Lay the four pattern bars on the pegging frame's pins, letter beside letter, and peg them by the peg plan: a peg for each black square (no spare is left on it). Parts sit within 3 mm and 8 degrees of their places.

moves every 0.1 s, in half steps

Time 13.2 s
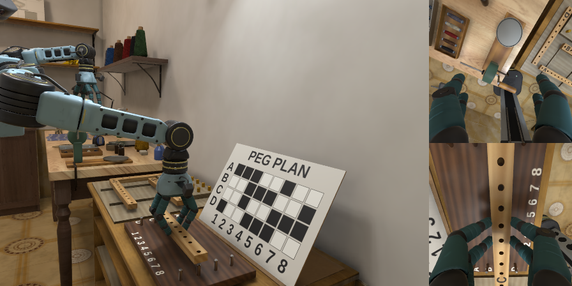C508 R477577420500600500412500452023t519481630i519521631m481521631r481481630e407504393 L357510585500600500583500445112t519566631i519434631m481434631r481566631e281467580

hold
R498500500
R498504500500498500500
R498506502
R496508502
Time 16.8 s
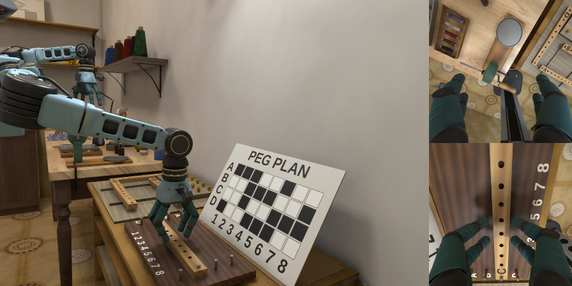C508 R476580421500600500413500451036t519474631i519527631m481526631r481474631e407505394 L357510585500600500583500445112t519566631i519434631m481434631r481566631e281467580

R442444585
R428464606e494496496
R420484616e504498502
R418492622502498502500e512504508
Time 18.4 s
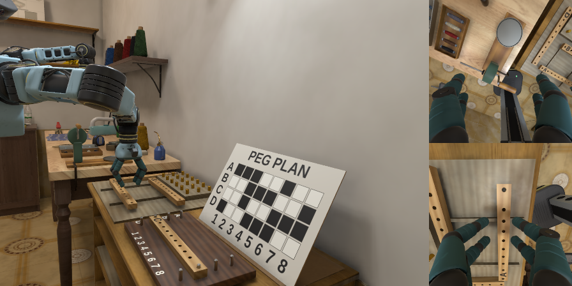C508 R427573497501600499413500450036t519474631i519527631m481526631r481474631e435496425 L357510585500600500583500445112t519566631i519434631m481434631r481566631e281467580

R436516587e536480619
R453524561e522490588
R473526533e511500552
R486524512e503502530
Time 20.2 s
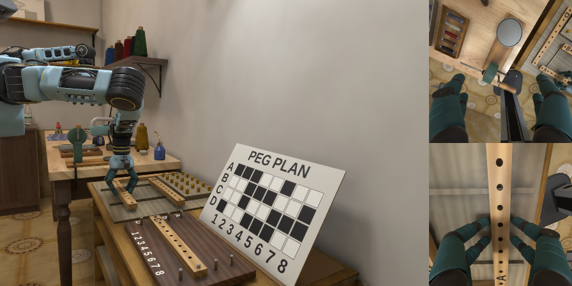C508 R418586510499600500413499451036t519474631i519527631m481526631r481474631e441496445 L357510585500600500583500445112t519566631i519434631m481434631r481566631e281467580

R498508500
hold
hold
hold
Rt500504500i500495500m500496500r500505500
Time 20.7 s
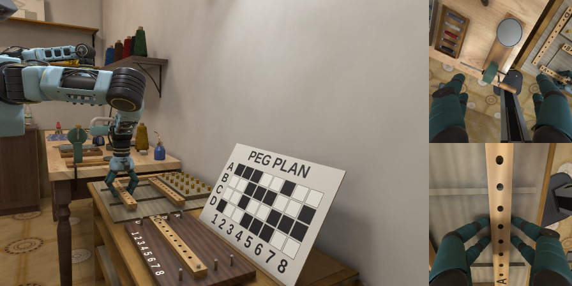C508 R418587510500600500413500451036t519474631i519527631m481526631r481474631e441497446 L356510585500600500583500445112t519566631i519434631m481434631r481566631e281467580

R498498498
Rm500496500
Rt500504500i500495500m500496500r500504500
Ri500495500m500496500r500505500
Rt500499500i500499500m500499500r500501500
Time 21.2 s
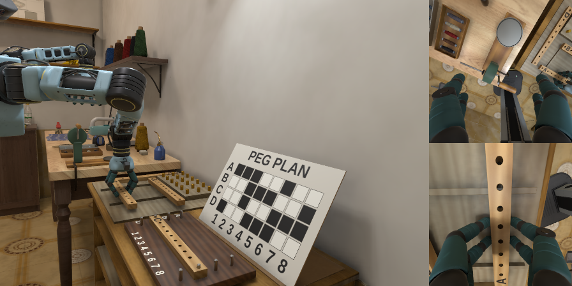C508 R418587510500600500413500451026t519478630i519521631m481521631r481479631e441497446 L356510585500600500583500445112t519566631i519434631m481434631r481566631e281467580

Rt500508497i500486495m500486495r500514495
Rt500517493i500474488m500474488r500526488
Rt500522490i500466482m500466482r500534482
Rt500521491m500467483
Ri500468483
Rt500520492
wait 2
R498486500
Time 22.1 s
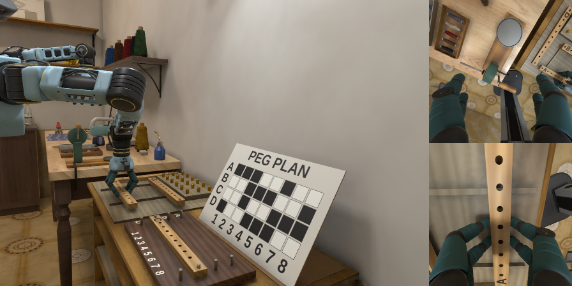C508 R418587510500600500413500451023t519480629i519520630m481520630r481480630e441497446 L357510585500600500583500445112t519566631i519434631m481434631r481566631e281467580

R498474498
R500454498
R506440492
R525434469
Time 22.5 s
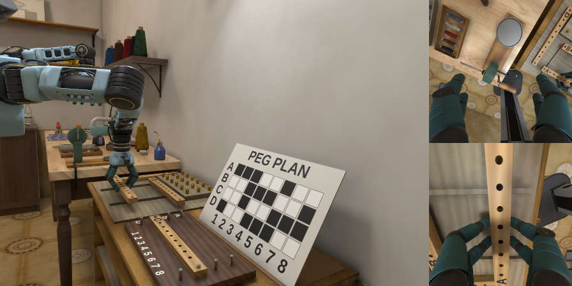C508 R418581509500600500413500451023t519480629i519520630m481520630r481480630e441495443 L357510585500600500583500445112t519566631i519434631m481434631r481566631e281467580

R551440443
R574458418
R588476402
R596488396
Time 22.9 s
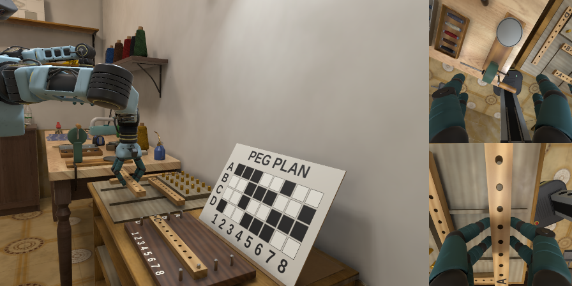C508 R429573498499600501413500451023t519480629i519520630m481520630r481480630e436496425 L356510585500600500583500445112t519566631i519434631m481434631r481566631e281467580

R598496392
R600498392e440524413
R600500392e442526425
R600500392
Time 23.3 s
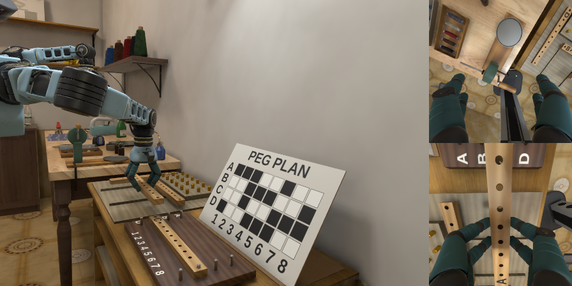C508 R446572481499600501413500451023t519480629i519520630m481520630r481480630e426500409 L357510585500600500583500445112t519566631i519434631m481434631r481566631e281467580

R598500390498502498500
R598498390
R600498390e474510477
R600498390
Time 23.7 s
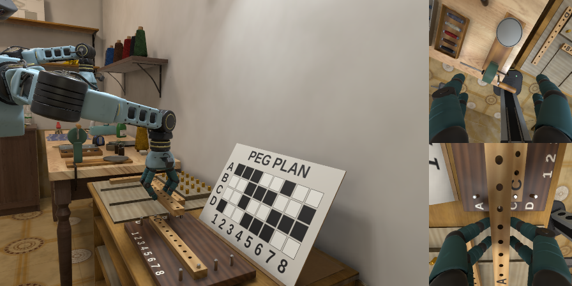C508 R462573463499600501413499451023t519480629i519520630m481520630r481480630e419502402 L357510585500600500583500445112t519566631i519434631m481434631r481566631e281467580

R600498392
R600500390
R600498392e508500508
R596502394
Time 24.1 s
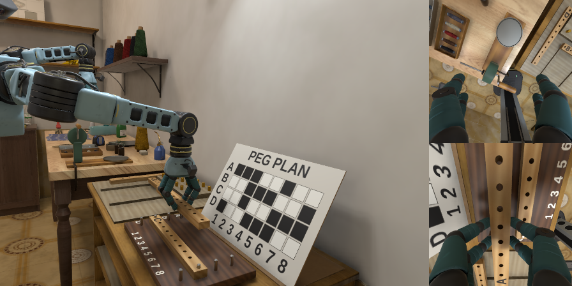C508 R479573446499600501413499451023t519480629i519520630m481520630r481480630e419502401 L357510585500600500583500445112t519566631i519434631m481434631r481566631e281467580

R590504400
R574510418
R555516439
R531518463
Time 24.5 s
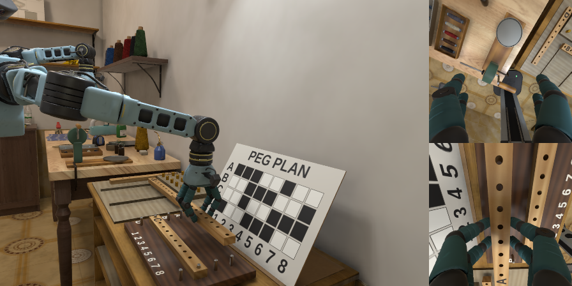C508 R492575432499600501413499451023t519480629i519520630m481520630r481480630e423501406 L357510585500600500583500445112t519566631i519434631m481434631r481566631e281467580

R514518482
R504514492
hold
R498504498
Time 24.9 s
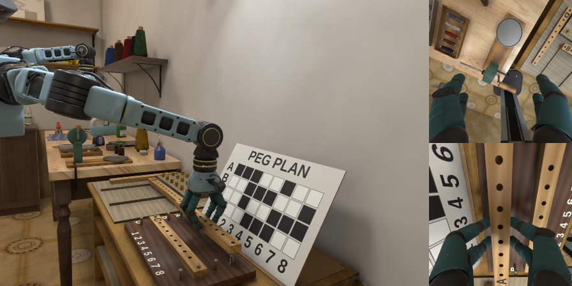C508 R494578430499600500413500451023t519480629i519520630m481520630r481480630e424501407 L357510585500600500583500445112t519566631i519434631m481434631r481566631e281467580

hold
hold
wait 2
R498498500
R498502500500502500500
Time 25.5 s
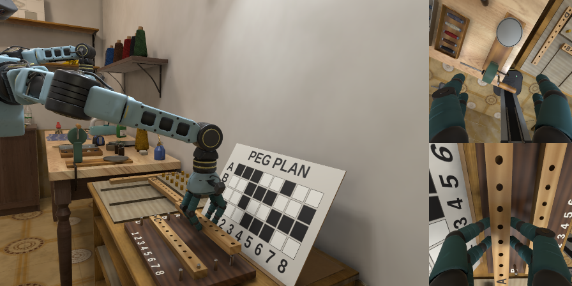C508 R494578429500600500413500451023t519480629i519520630m481520630r481480630e424501407 L357510585500600500583500445112t519566631i519434631m481434631r481566631e281467580

R498506500
R498510500
R498510500
R498510500
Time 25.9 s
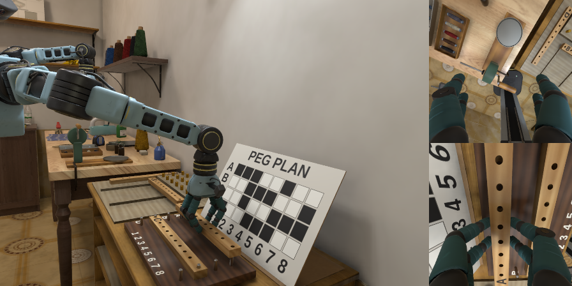C508 R495580429500600500412500452023t519480629i519520630m481520630r481480630e425501408 L357510585500600500583500445112t519566631i519434631m481434631r481566631e281467580

R496508500
R496508500
R498510500
R498510500
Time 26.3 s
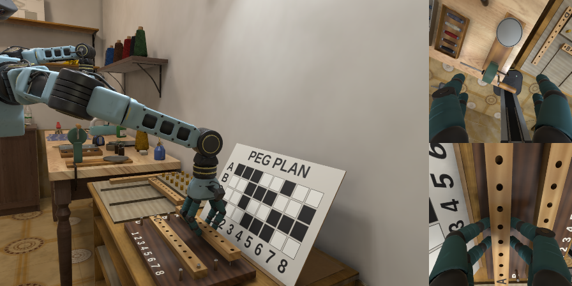C508 R494582430500600500412500452023t519480629i519520630m481520630r481480630e425501409 L357510585500600500583500445112t519566631i519434631m481434631r481566631e281467580

R498510500
R498510498
R498510500
R496510500
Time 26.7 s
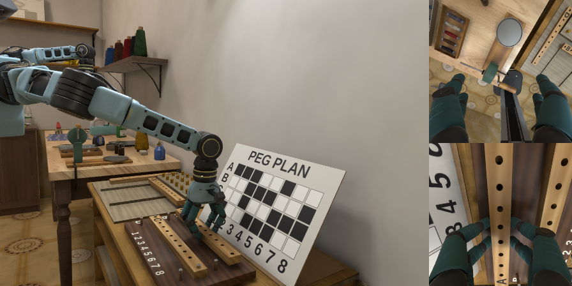C508 R495584430500600500412500452023t519480629i519520630m481520630r481480630e426501409 L356510585500600500583500445112t519566631i519434631m481434631r481566631e281467580

R496510500
R498510498t500519493e506492508
R498508498t500510497i500482493m500482493r500517493e508492510
Rt500501500i500501500m500501500r500501500
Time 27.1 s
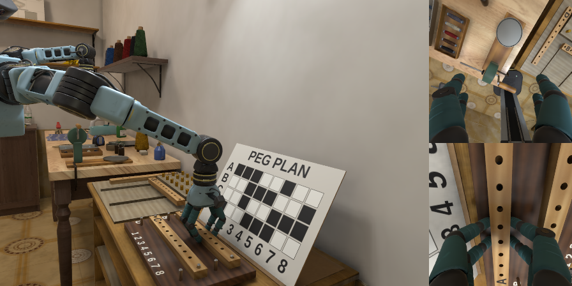C508 R494586430500600500412500452024t519480630i519520630m481520630r481480630e427500410 L357510585500600500583500445112t519566631i519434631m481434631r481566631e281467580

Rt500498500i500502500m500502500r500498500
Rt500497500i500503500m500503500r500497500
hold
hold
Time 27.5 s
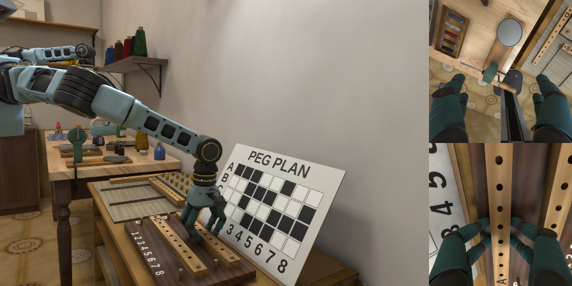C508 R494586430500600500412500452029t519477630i519522630m481523630r481478630e427499411 L356510585500600500583500445112t519566631i519434631m481434631r481566631e281467580

R496500500t500501500
Ri500502500
Rr500498500
Rm500502500
Ri500502501
hold
R498496500r500499501
R498480500
R496460504t500500499m500499500
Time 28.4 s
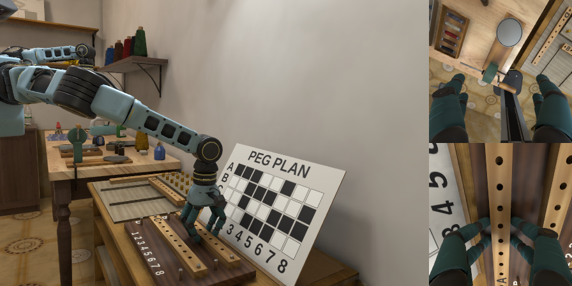C508 R495585430500600500412500452030t519477630i519524631m481524630r481476631e427500410 L357510585500600500583500445112t519566631i519434631m481434631r481566631e281467580

R486436524i500500499r500501500
R475424549t500498501i500501500m500501501r500499500
R462434581t500497501i500502500m500502501
R452454603t500497502
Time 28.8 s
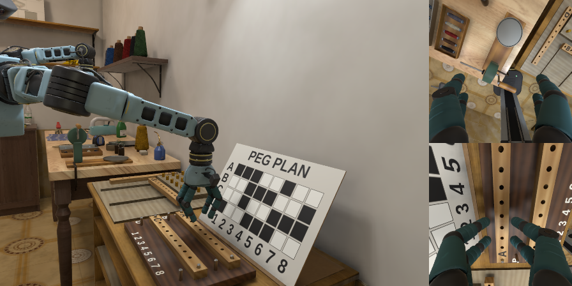C508 R491574438500600500412500452033t519475630i519525631m481525631r481475631e424499407 L356510585500600500583500445112t519566631i519434631m481434631r481566631e281467580

R446476619500498500500r500498500
R445490627m500501500
R443496629
R441498629502498502500
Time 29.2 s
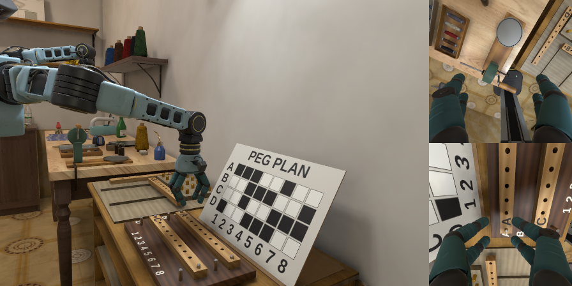C508 R482572459501600499413500451036t519474631i519526631m481526631r481474631e426498409 L357510585500600500583500445112t519566631i519434631m481434631r481566631e281467580

R441498627
R441498627
R443498627
R443498627502498500500
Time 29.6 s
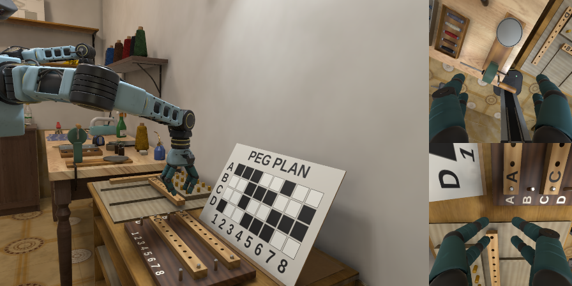C508 R474573478500600500413500451036t519474631i519526631m481526631r481474631e432497417 L357510585500600500583500445112t519566631i519434631m481434631r481566631e281467580

R443498627
R441498627e538488587 Le504500500
R443498627500498500500
R445498625
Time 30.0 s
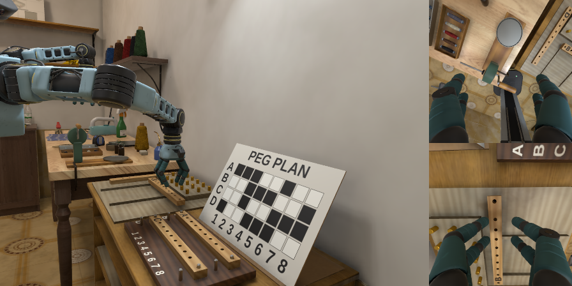C508 R464573502500600500413500450036t519474631i519526631m481526631r481474631e438495431 L357510585500600500583500445112t519566631i519434631m481434631r481566631e281467580

R446502621500498500500
R448508611
R460516585
R471522557
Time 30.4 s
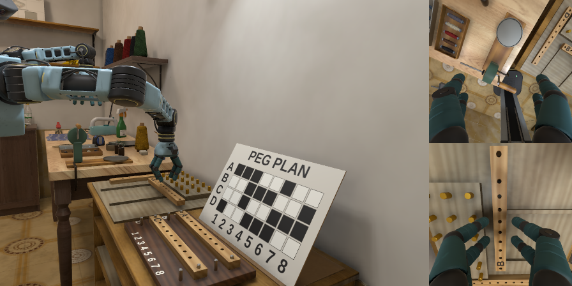C508 R456575519500600499414500449036t519474631i519526631m481526631r481474631e441494447 L357510585500600500583500445112t519566631i519434631m481434631r481566631e281467580

R485524528
R492520510
R496514502
R498508498
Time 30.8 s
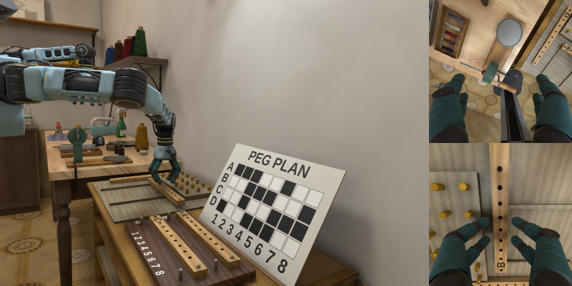C508 R455578521500600499414500449036t519474631i519526631m481526631r481474631e441496451 L357510585500600500583500445112t519566631i519434631m481434631r481566631e281467580

hold
hold
hold
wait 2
R498512500
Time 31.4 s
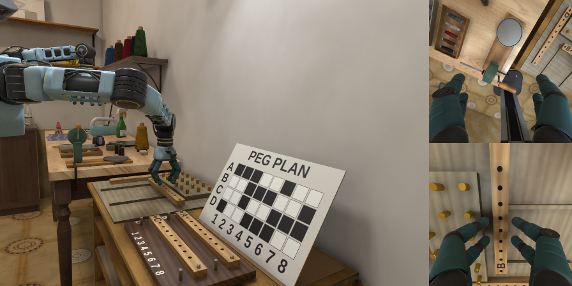C508 R455578521500600500414500449036t519474631i519526631m481526631r481474631e441496451 L357510585500600500583500445112t519566631i519434631m481434631r481566631e281467580

R498524500
R498534500
R498534498
R498528498
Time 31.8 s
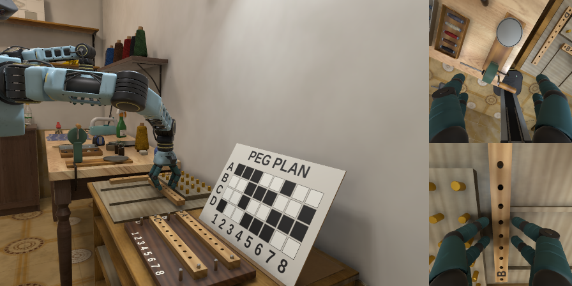C508 R455583522500600500414500449036t519474631i519526631m481526631r481474631e441497453 L357510585500600500583500445112t519566631i519434631m481434631r481566631e281467580

R498520498
R498512498
hold
hold
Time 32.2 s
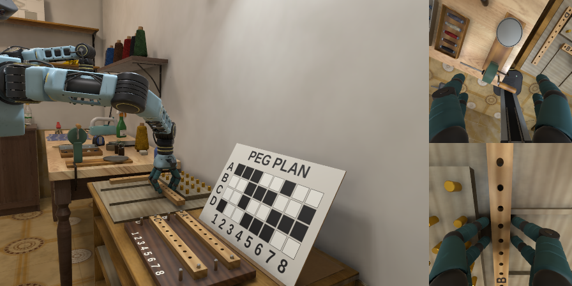C508 R455586521500600500414500449036t519474631i519526631m481526631r481474631e441499453 L357510585500600500583500445112t519566631i519434631m481434631r481566631e281467580

hold
Rt500506500i500496500m500495500r500504500
hold
Rt500506500i500496500r500504500
Ri500496500m500495500r500504500
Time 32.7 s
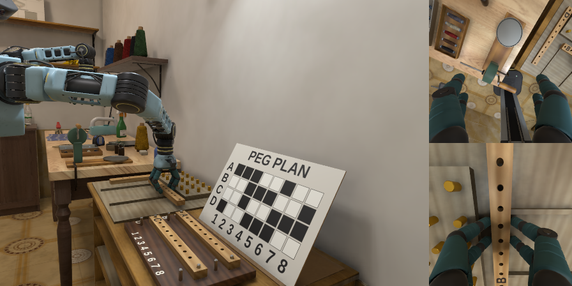C508 R455586521500600500414500449028t519479632i519523631m481523631r481477631e441499453 L357510585500600500583500445112t519566631i519434631m481434631r481566631e281467580

Rt500500499i500499500m500501500r500504500
Ri500501500m500501500r500504500
Rt500507498i500493498m500492498r500506498
Rt500516495i500479493m500478492r500519493
Rt500523491i500467485m500466484r500530485
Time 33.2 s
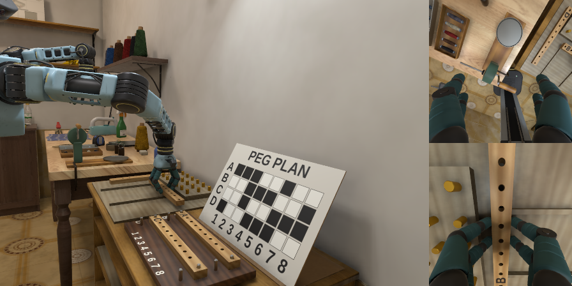C508 R455586521500600500414500449024t519481631i519522631m481521631r481480630e441499453 L357510585500600500583500445112t519566631i519434631m481434631r481566631e281467580

Rt500523490i500465483m500465482r500533483
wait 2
R498488500
R498476500
R498458498
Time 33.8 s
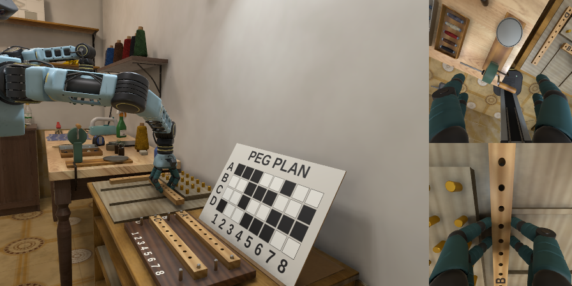C508 R455585521500600500414500449023t519481630i519521631m481520631r481481630e441498453 L357510585500600500583500445112t519566631i519434631m481434631r481566631e281467580

R500446492
R507438468
R517440438
R526454407
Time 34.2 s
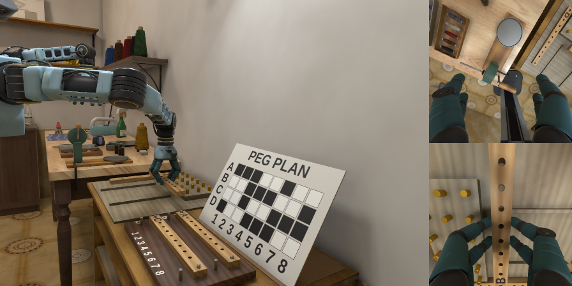C508 R457576517500600500414500449023t519481630i519521631m481520631r481481630e441496446 L357510585500600500583500445112t519566631i519434631m481434631r481566631e281467580

R534472385500502502500
R537486373
R539494369
R537496367
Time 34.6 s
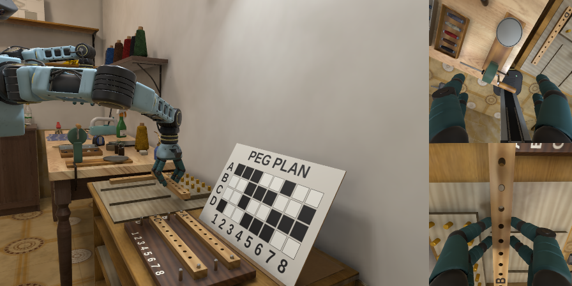C508 R463573498500600501413500450023t519481630i519521631m481520631r481481630e437496428 L357510585500600500583500445112t519566631i519434631m481434631r481566631e281467580

R537498367
R537498367498502498500
R539498367e450514427
R537498367
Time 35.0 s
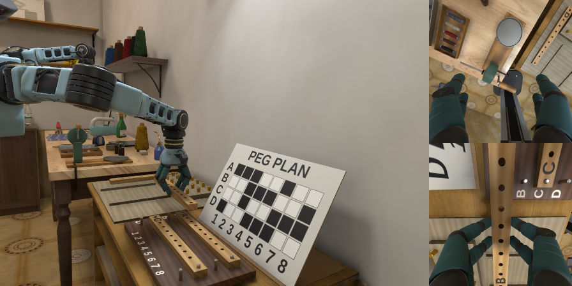C508 R470573476500600500413500450023t519481630i519521631m481520631r481481630e429497413 L357510585500600500583500445112t519566631i519434631m481434631r481566631e281467580

R537498369
R537500369
R537498369
R537498369498502500500e463508465
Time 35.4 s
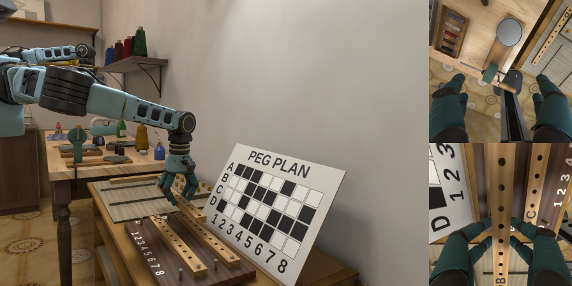C508 R476573454500600500413500451023t519481630i519521631m481520631r481481630e421499404 L357510585500600500583500445112t519566631i519434631m481434631r481566631e281467580

R537498369e467508471
R535502375e478508480
R534504385e484504486
R526508409e490502492
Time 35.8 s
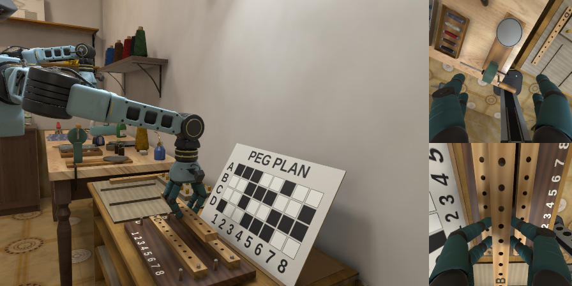C508 R483573433499600500413500451023t519481630i519521631m481520631r481481630e416500399 L357510585500600500583500445112t519566631i519434631m481434631r481566631e281467580

R519512434
R509514464
R504516484
R500512496
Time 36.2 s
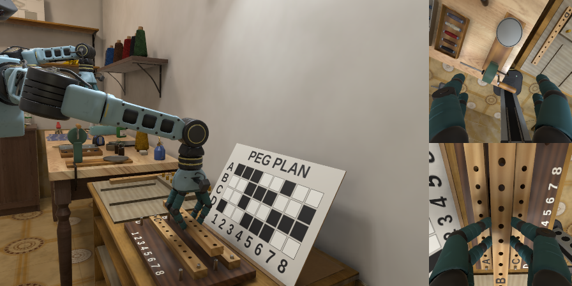C508 R486576425500600500413500451023t519481630i519521631m481520631r481481630e416501399 L357510585500600500583500445112t519566631i519434631m481434631r481566631e281468580

R498508498
hold
hold
R496498500
hold
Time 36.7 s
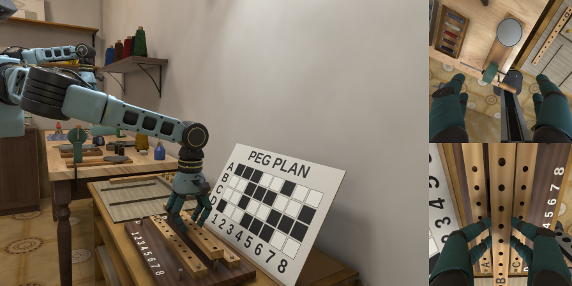C508 R486577425500600500413500451023t519481630i519521631m481520631r481481630e416501399 L357510585500600500583500445112t519566631i519434631m481434631r481566631e281468580

hold
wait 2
R498500500
R498504500500498498500
R500508500
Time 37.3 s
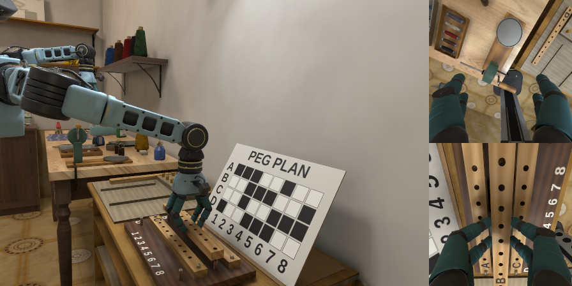C508 R486578425500600500413500451023t519481630i519521631m481520631r481481630e417501399 L357510585500600500583500445112t519566631i519434631m481434631r481566631e281468580

R498510500
R498510500
R498510500
R498508500
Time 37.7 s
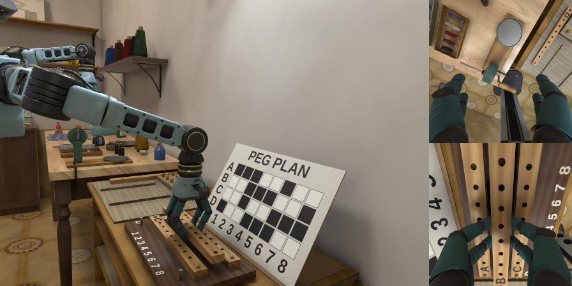C508 R486580425500600500413500451023t519481630i519521631m481520631r481481630e417501400 L357510585500600500583500445112t519566631i519434631m481434631r481566631e281468580

R498508500
R496508500500500500500
R496510498t500517493i500473488m500473488r500524489
Rt500506498i500490497m500491497r500509497
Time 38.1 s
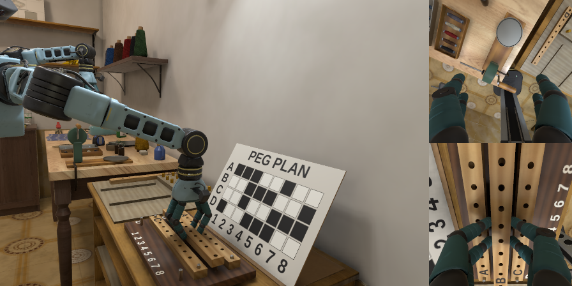C508 R486582425500600500413500450024t519481630i519521631m481521631r481481630e418501400 L357510585500600500583500445112t519566631i519434631m481434631r481566631e281468580

R498502500t500499500i500501500m500501500r500499500
R498498500t500497500i500503500m500503500r500497500
Rt500496500i500505500m500505500r500496500
Ri500504500m500504500
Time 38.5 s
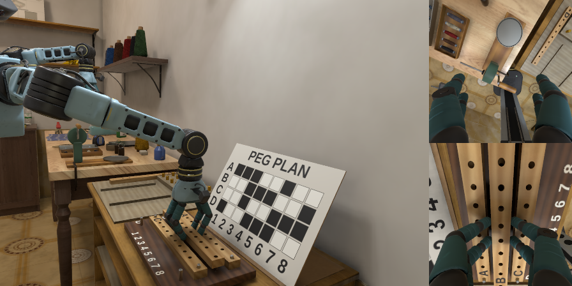C508 R486582425500600500413500451029t519478630i519524631m481523631r481478630e418501401 L356510585500600500583500445112t519566631i519434631m481434631r481566631e281468580

Rt500497500r500497500
Rt500497500i500504500m500504500r500496500
Rm500505500
Rt500497501i500505501
Rt500497501i500505501m500505501r500496501
Rt500496501i500506501m500506501r500496501
Rr500495501
Ri500507501m500506502
Rm500507502
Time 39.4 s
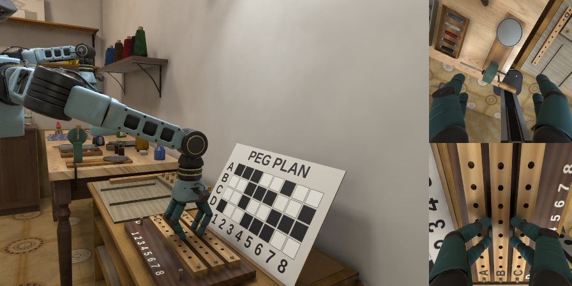C508 R486582425500600500413500451031t519477630i519525630m481524630r481476630e418501400 L356510585500600500583500445112t519566631i519434631m481434631r481566631e281468580

Rt500495501r500495501
Ri500506501m500507501
R496492498m500507501
R496472498500502500500t500499500
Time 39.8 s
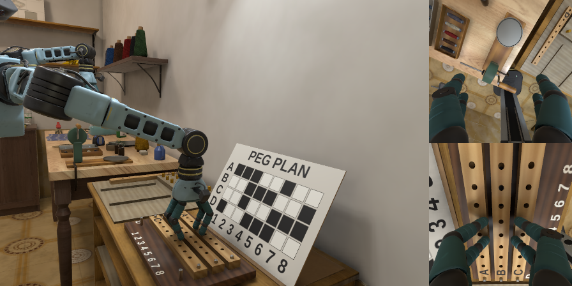C508 R486581425500600499413500451041t519473631i519530631m481528631r481472631e418501400 L357510585500600500583500445112t519566631i519434631m481434631r481566631e281468580

R488456518500508500500t500501500i500499500m500507501r500502500
R477446550500518500500i500496500m500499500e490500492
R462454585500528500500m500496500r500502500e498500498
R452468609500534500500m500495499e506502506
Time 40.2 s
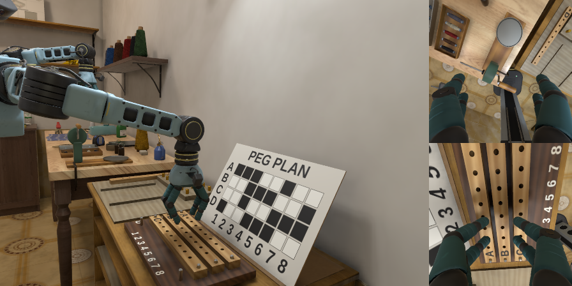C508 R482574433501600499408500460038t519474631i519528631m481529632r481474631e416500399 L356510585500600500583500445112t519566631i519434631m481434631r481566631e281467580

R449484621500536502500i500498500e518498516
R447494627502538502500e526498523
R445498629502538502500
R443498629502538500500
